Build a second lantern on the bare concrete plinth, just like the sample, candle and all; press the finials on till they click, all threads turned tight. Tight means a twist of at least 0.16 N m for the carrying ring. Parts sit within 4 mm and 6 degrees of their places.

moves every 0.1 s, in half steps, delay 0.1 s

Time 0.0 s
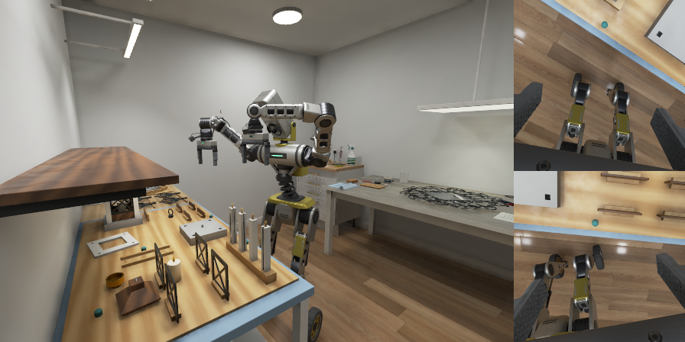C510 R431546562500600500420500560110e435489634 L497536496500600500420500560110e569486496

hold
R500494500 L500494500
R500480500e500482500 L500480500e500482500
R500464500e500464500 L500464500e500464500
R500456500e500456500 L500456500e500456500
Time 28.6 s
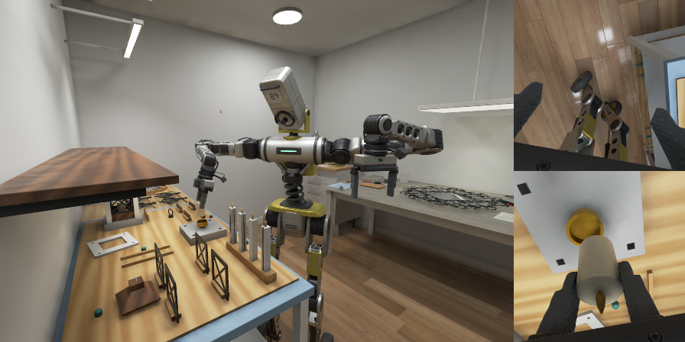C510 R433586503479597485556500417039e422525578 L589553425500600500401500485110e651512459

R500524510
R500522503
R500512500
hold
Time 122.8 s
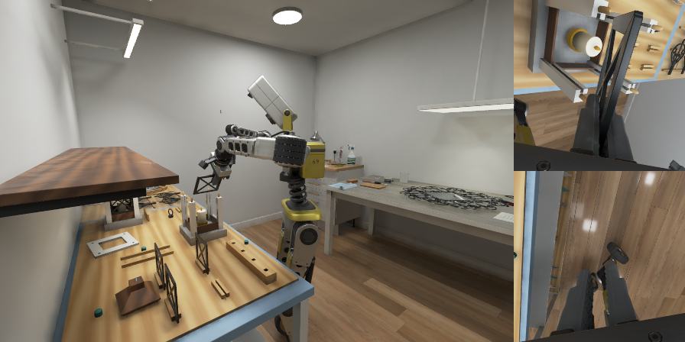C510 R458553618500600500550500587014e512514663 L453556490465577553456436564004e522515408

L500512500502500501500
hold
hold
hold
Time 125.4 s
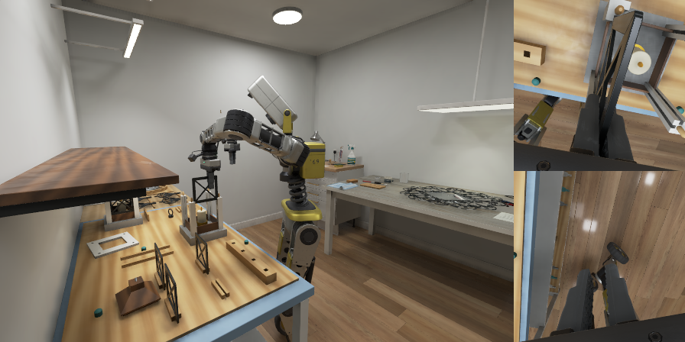C510 R458553618500600500550500587014e512514663 L448563497500600500444500583004e485496436

L498530499
L500550500
L502568501e486522505
L500574500
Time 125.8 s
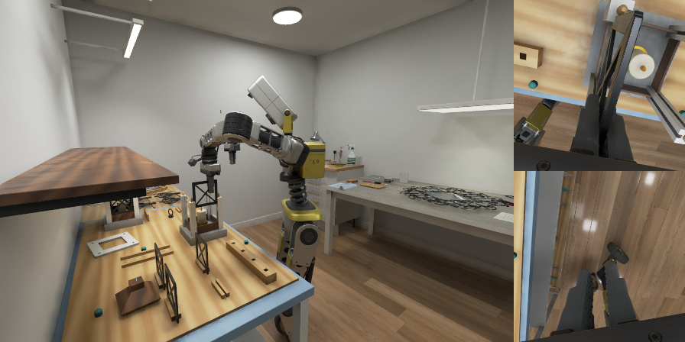C510 R458553618500600500550500587014e512514663 L448569497500600500444500583004e484499436

L500570500
L500558500
L500544500
L500528500
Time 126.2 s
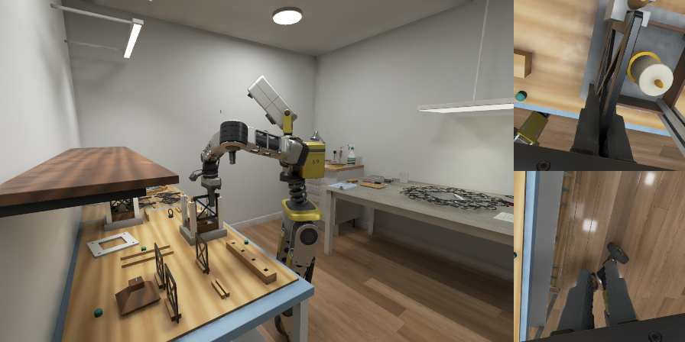C510 R458553618500600500550500587014e512514663 L448584497500600500444500583004e480505437

L500518500
L500510500
hold
hold
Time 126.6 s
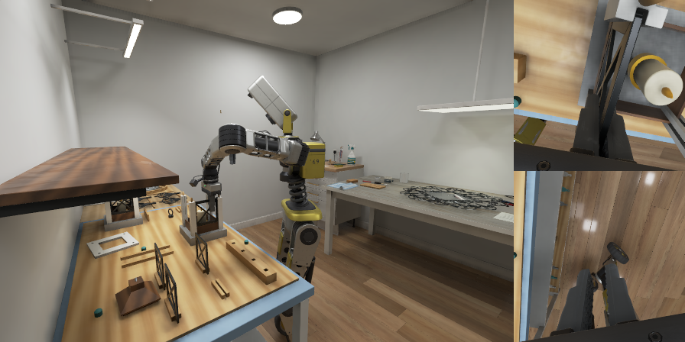C510 R458553618500600500550500587014e512514663 L448589497500600500444500583004e480507438

L500502500500500500516
hold
hold
hold
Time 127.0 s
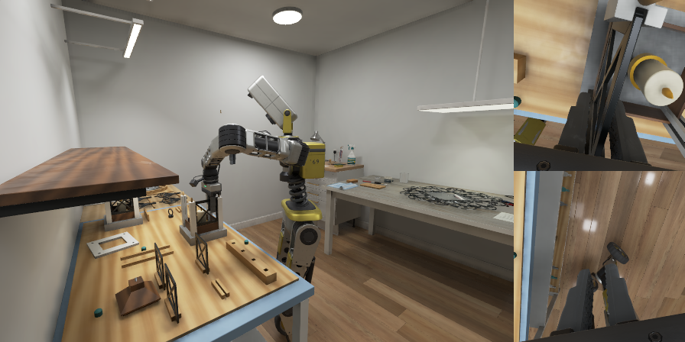C510 R458553618500600500550500587014e512514663 L448589497500600500444500583020e479507438

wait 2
L500484500
L500466500
L500442500
L500426497500498500500e518464493
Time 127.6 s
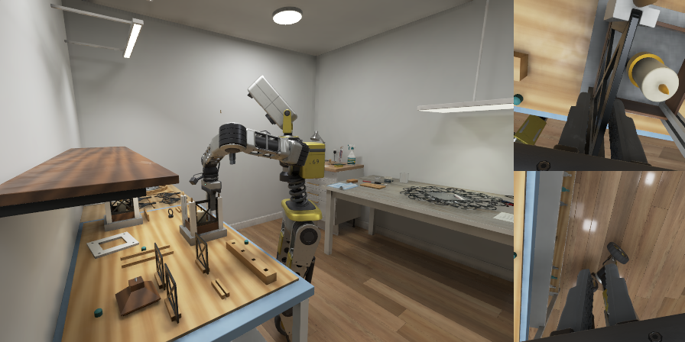C510 R458553618500600500550500587014e512514663 L448586497500600500444500583020e480506437

L499432484498488499500e521466489
L500448467500474497503e529476479
L498474440501454498500
L498498420500438500500
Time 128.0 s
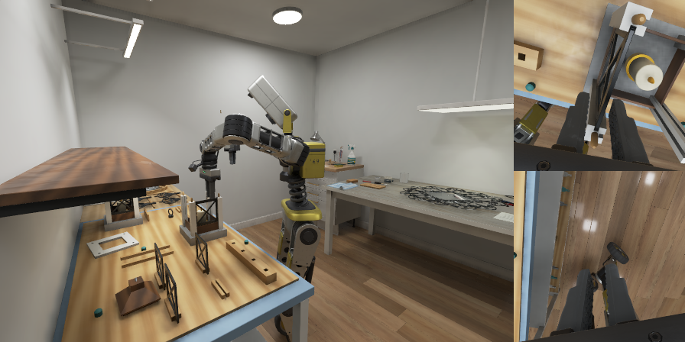C510 R458553618500600500550500587014e512514663 L448571493500600500436500577023e485499434

L498512416498432499500
L497520418498430499500
L496524422499430502500e539512465
L498526423499432502503e539510469
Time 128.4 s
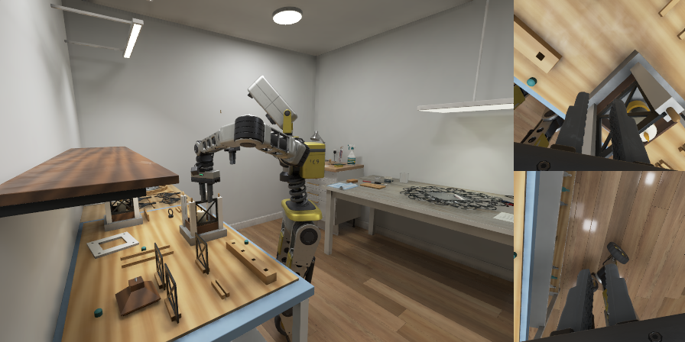C510 R458553618500600500550500587014e512514663 L447573476501600500407500537023e495502424

L498528423500432500500e536526469
L498530423500432500500e533540470
L499532419498432499500
L498532420498434499500
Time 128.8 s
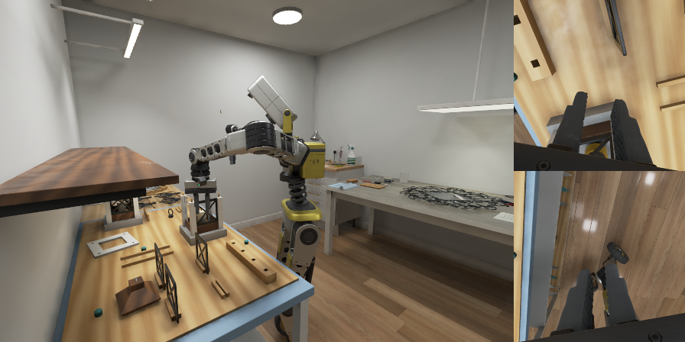C510 R458553618500600500550500587014e512514663 L446579459500600501401500485026e503507417

L498536436500446500500
L498536456499462502500e513528490
L500532477497480500500
L500522493
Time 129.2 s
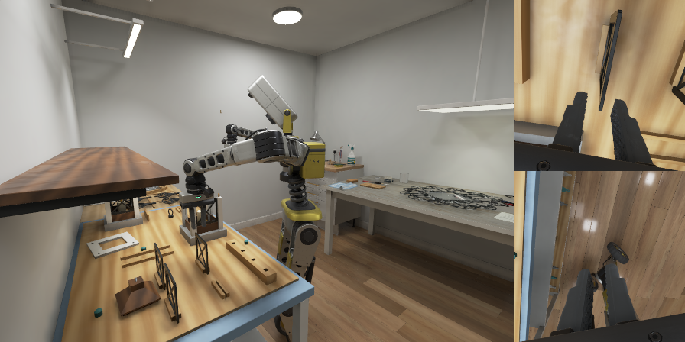C510 R458553618500600500550500587014e512514663 L446587445500600500416501446026e508513413

L500512500500500500500
hold
hold
hold
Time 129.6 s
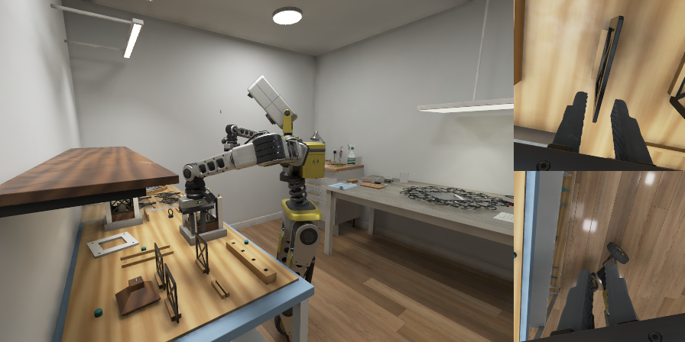C510 R458553618500600500550500587014e512514663 L446590444501600500417500444026e508515413

L500512500
L498526499
L498542499
L500550500
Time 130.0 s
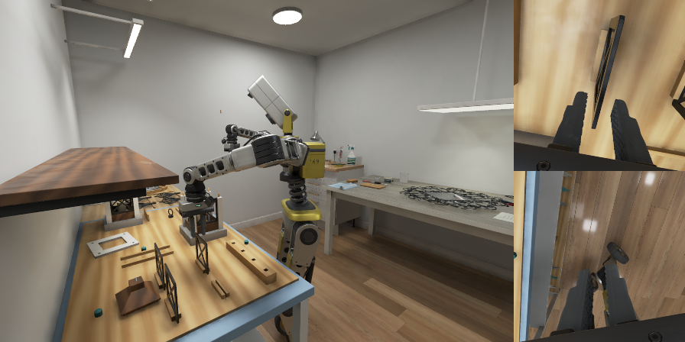C510 R458553618500600500550500587014e512514663 L446594444500600500417500444026e507515413

L500552500
L500546500
L500534500
L500522500
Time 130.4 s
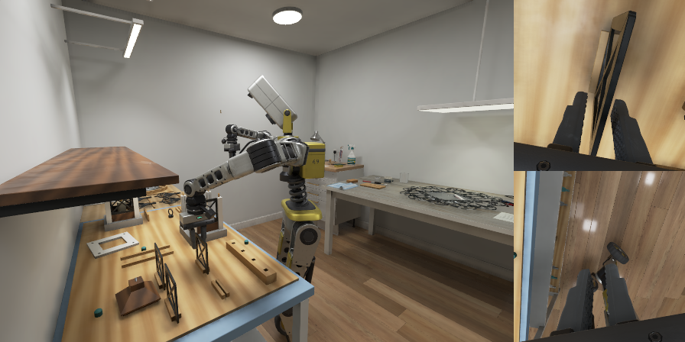C510 R458553618500600500550500587014e512514663 L446604444501600500417501444026e505519414

L500510500
L500504500
hold
L500500500500500500474
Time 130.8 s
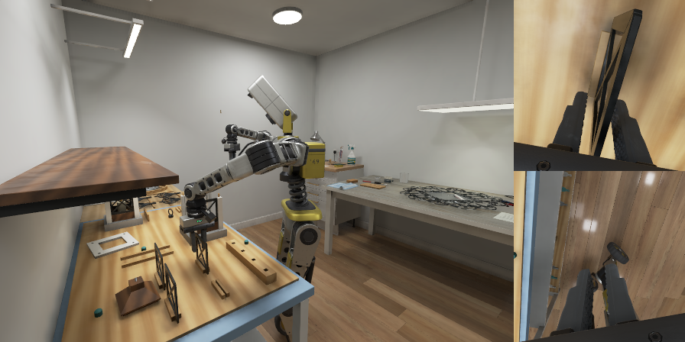C510 R458553618500600500550500587014e512514663 L446607444501600500417500444026e504520415

hold
hold
hold
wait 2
L500484500
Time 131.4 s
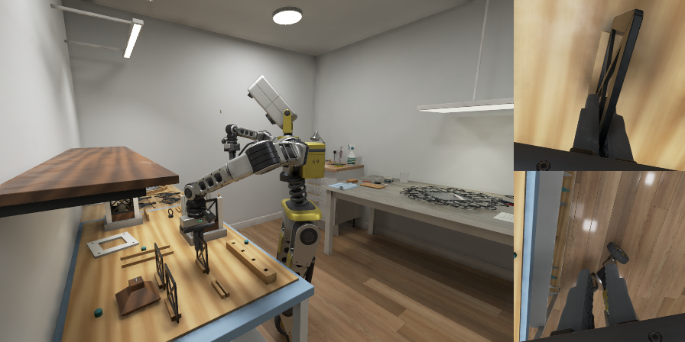C510 R458553618500600500550500587014e512514663 L446607444501600500417500444004e504520415

L500466500
L498444506499500502500
L495424516496500505500e512470497
L489410532494500508500
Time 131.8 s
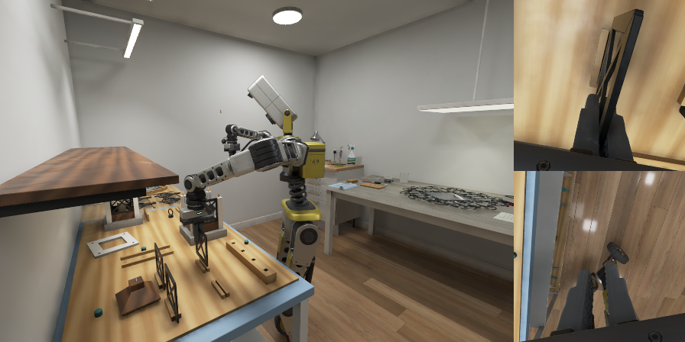C510 R458553618500600500550500587014e512514663 L446597444499600499417499444004e506518414

L483404545492500511500
L480402553489500514500
L480402555491500516500
L480406555491500516500e476454525
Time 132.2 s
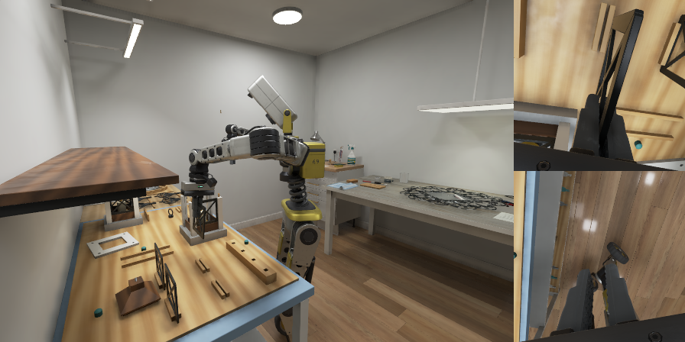C510 R458553618500600500550500587014e512514663 L442576454489599493418487445004e505510415

L480414560489500514500e470448533
L476428567488500516500
L472444577487500520500
L469462587485500524500
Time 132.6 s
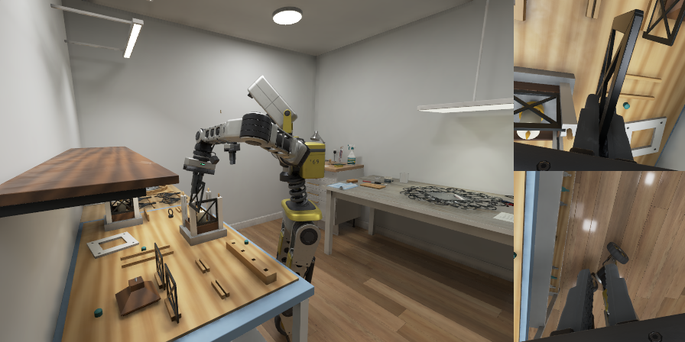C510 R458553618500600500550500587014e512514663 L437558468477596484420472446004e499500422

L469476594483500525500
L465486602483500525500e434462593
L464494603483500525500e436468607
L466496597483500525500
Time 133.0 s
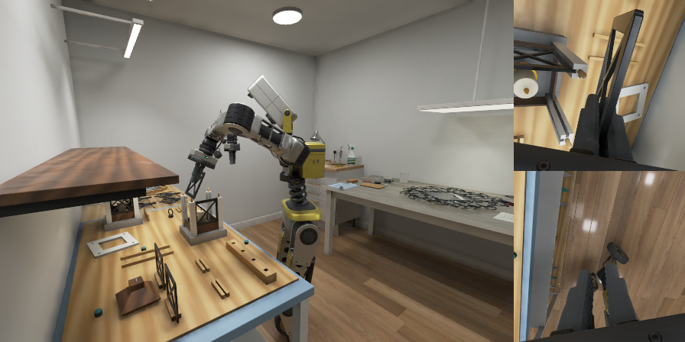C510 R458553618500600500550500587014e512514663 L430554490460587472428451451004e485491439

L470500585486500522500
L480508563491500516500
L488518539494500511500
L494520515
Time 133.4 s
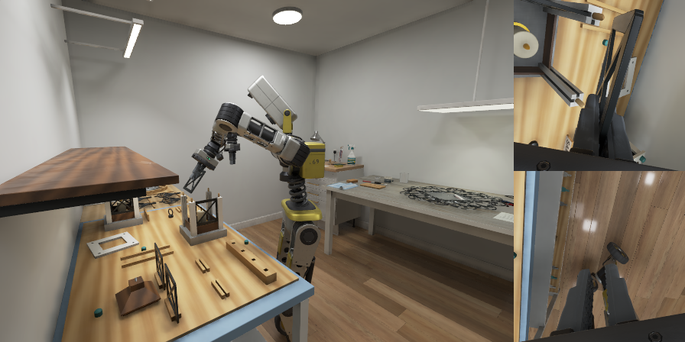C510 R458553618500600500550500587014e512514663 L425555506448578464436437456004e475489460

L498520503
L500514500
hold
hold
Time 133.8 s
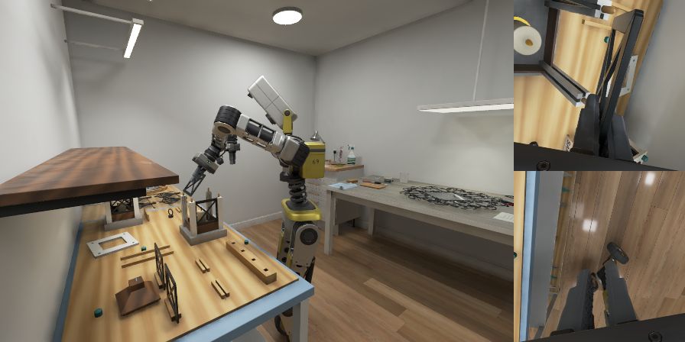C510 R458553618500600500550500587014e512514663 L424558507447577464437436456004e473491463

hold
L500506500500502500500
L502514501
L502522501
L500524500
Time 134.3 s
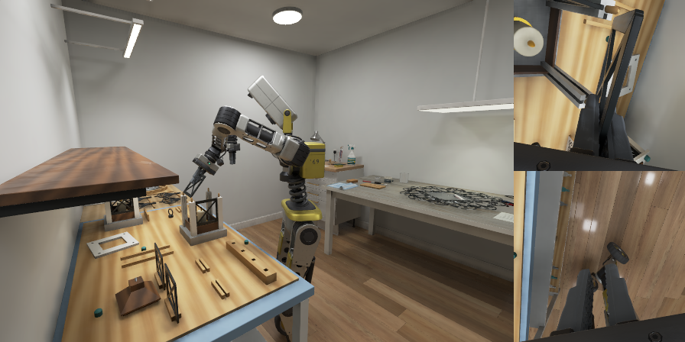C510 R458553618500600500550500587014e512514663 L424560508447577464436436457004e473492463

L500520500
L500512500
L498506499504500495500
L495502496508500489500
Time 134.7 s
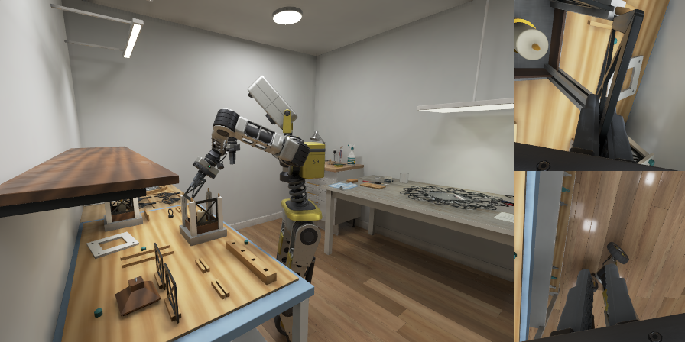C510 R458553618500600500550500587014e512514663 L424564508447577464436436457004e472494464

L492498494514500478500
L489498492521500469500
L484498488526500462500
L482498487529500459500
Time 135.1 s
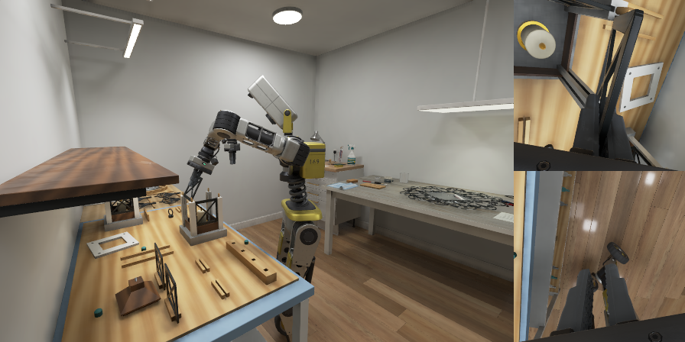C510 R458553618500600500550500587014e512514663 L422563506462589474426454450004e473495458

L481502485530500457500
L480504487529502459500
L484506488524502465500
L489506492517500475500
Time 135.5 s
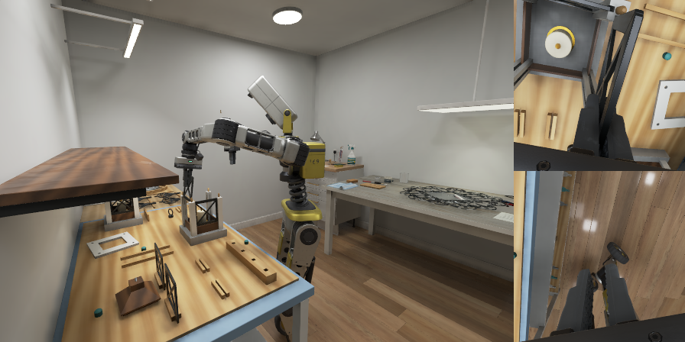C510 R458553618500600500550500587014e512514663 L418562503492599494417490445004e472502454

L495502496510500487500
L500500500502500497500
hold
hold
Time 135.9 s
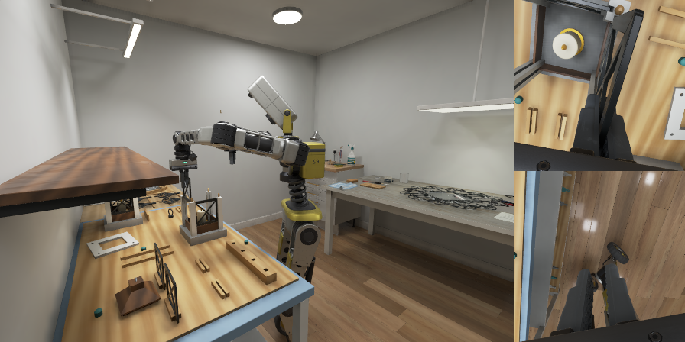C510 R458553618500600500550500587014e512514663 L417563503500600500417500444004e471506454

L498514499
L498530499
L500552500
L500568500
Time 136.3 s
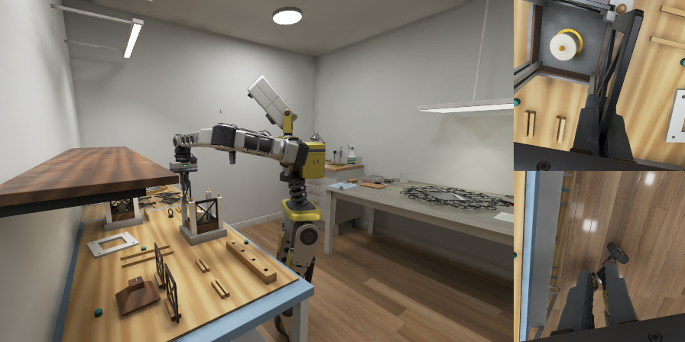C510 R458553618500600500550500587014e512514663 L417567503500600500417500444004e470507454

L500574500e493528502
L500570500
L502558501
L500544500
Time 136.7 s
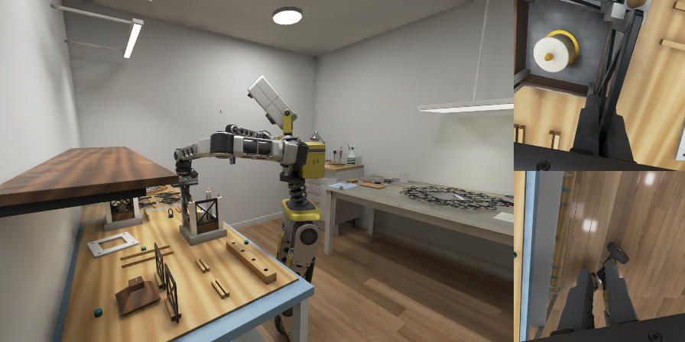C510 R458553618500600500550500587014e512514663 L417583503500600500417500444004e469513454

L500530500
L500518500
L500508500
L500502500
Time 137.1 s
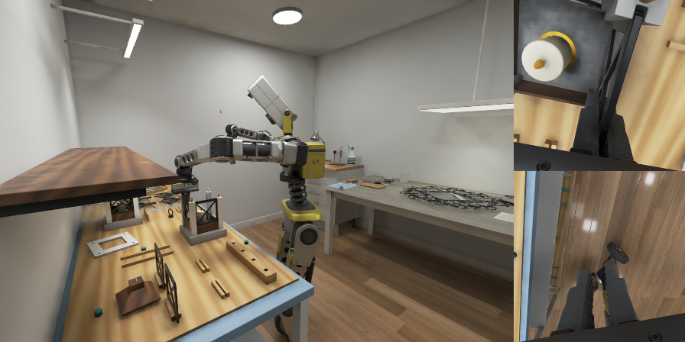C510 R458553618500600500550500587014e512514663 L417589503500600500417500444004e468517455

hold
hold
L500502500500500500516
hold
hold
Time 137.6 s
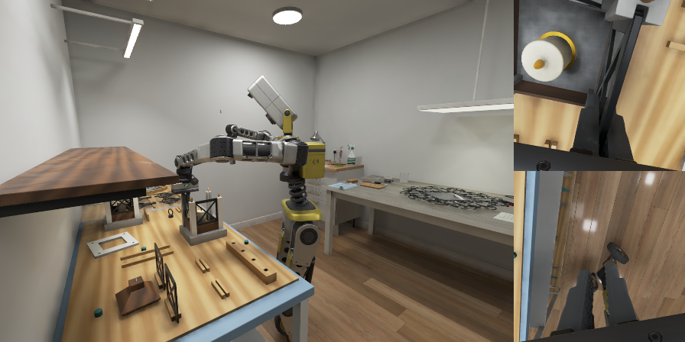C510 R458553618500600500550500587014e512514663 L417589503500600500417500444006e468517455

hold
hold
hold
L500482500
L500462500
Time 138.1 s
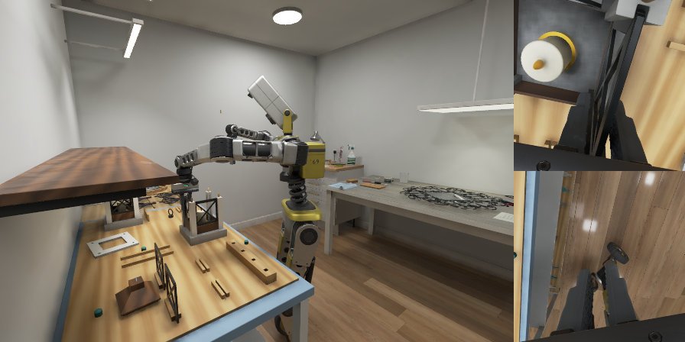C510 R458553618500600500550500587014e512514663 L417589503500600500417500444020e468517455

L499438502
L500426497
L501432476499500502500
L503452450496500505503
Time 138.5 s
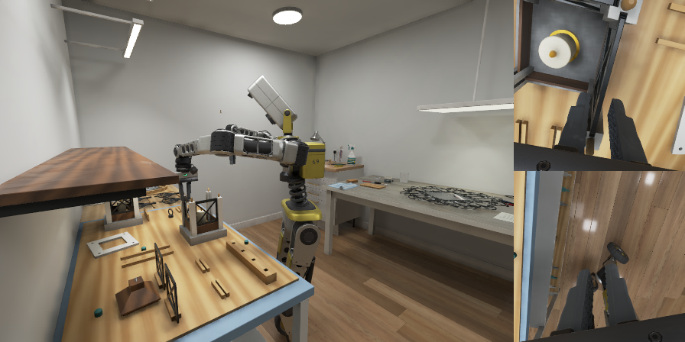C510 R458553618500600500550500587014e512514663 L417575502499600500417499444020e469511454

L501478413493500510500
L501498386490500513500
L502514378492500514500e548494426
L503522384492500514500e548502433
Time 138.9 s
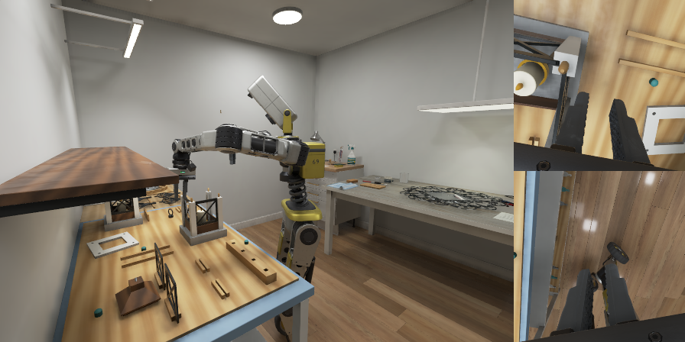C510 R458553618500600500550500587014e512514663 L417571482491599494418490444023e476508442

L502528388490500513500e549510439
L502534388490500513503
L501536386490500513500
L501538386490500513500
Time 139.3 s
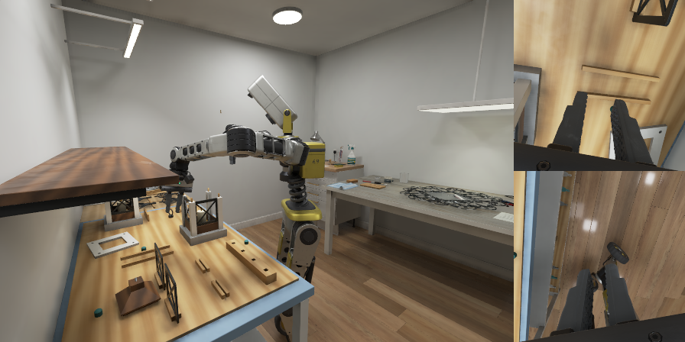C510 R458553618500600500550500587014e512514663 L418578457481597488419478446026e487510428

L502536388490500513500
L503534394490500513500
L502530411493500512500
L500524430494500511500
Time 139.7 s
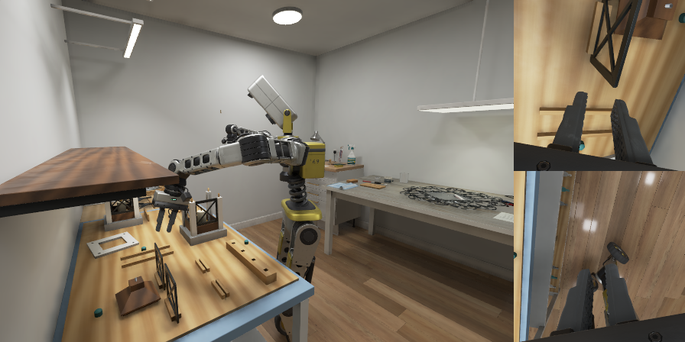C510 R458553618500600500550500587014e512514663 L418586433472594481422467448026e498515419

L498520456
L497516480
L496510495
hold
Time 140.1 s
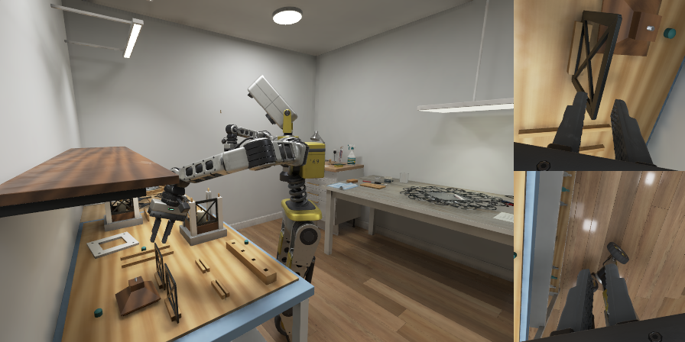C510 R458553618500600500550500587014e512514663 L418590425469593480423463448026e501518416

hold
hold
L497510498502500497500
L494524495506500489500
L494540495513498480500
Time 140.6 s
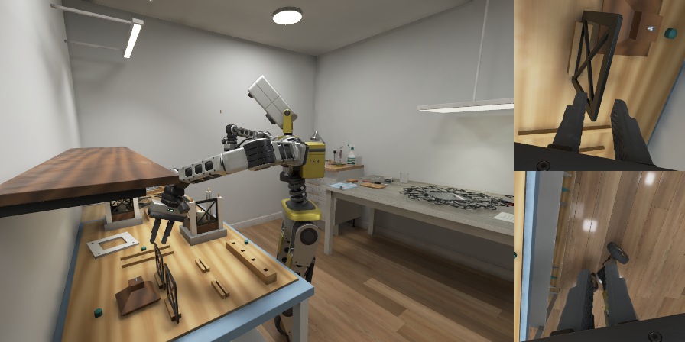C510 R458553618500600500550500587014e512514663 L418591424470593480422464448026e500518417

L495552496518498473500
L498554499520500470500
L502548501519500472500
L503536502516500479500
